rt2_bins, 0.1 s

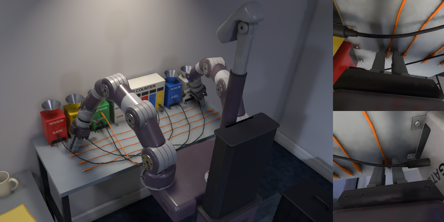R 537 -415 817, 1 -40 -91, 100 2 0, 20. L 513 352 817, -2 40 -92, -100 -3 0, 20. Base. Camera -717 739 1907, 67 -48 -57, -55 -83 7

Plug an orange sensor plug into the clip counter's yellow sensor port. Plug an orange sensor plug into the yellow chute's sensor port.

0 128 128 128 128 128 128 243 128 128 128 128 128 128 242 128 128 128
